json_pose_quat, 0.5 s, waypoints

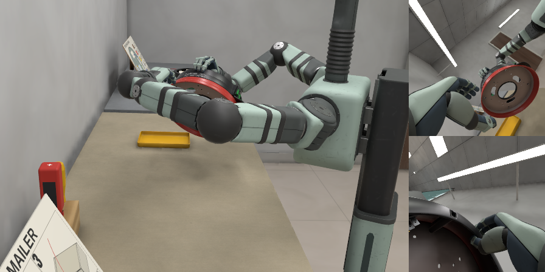R 465 -7 331, 3 98 -21, 1 21 98, 0, tips 12 40 101, 18 50 103, 4 52 103, -10 51 101. L 488 172 306, 5 -70 -71, -6 71 -71, 60, tips 13 -3 104, 18 -76 105, 3 -75 105, -10 -76 102. Base. Camera -103 1272 611, 37 -87 -33, -91 -41 5
{"right": {"position": [0.465, -0.007, 0.331], "rotation": [0.009, 0.014, 0.777, 0.629], "gripper": 0.000, "thumb": [0.012, 0.040, 0.101], "index": [0.018, 0.050, 0.103], "middle": [0.004, 0.052, 0.103], "ring": [-0.010, 0.051, 0.101]}, "left": {"position": [0.488, 0.172, 0.306], "rotation": [0.014, -0.037, 0.924, -0.381], "gripper": 0.060, "thumb": [0.013, -0.003, 0.104], "index": [0.018, -0.076, 0.105], "middle": [0.003, -0.075, 0.105], "ring": [-0.010, -0.076, 0.102]}, "base": [0.000, 0.000, 0.000]}

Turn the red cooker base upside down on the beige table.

{"right": {"position": [0.468, -0.030, 0.353], "rotation": [0.007, 0.004, 0.674, 0.738], "thumb": [0.015, 0.059, 0.092], "index": [0.017, 0.038, 0.098], "middle": [0.003, 0.048, 0.102], "ring": [-0.010, 0.047, 0.100]}, "left": {"position": [0.487, 0.174, 0.306], "rotation": [0.016, -0.036, 0.923, -0.383], "thumb": [0.013, -0.003, 0.105], "index": [0.018, -0.076, 0.106], "middle": [0.003, -0.076, 0.105]}}
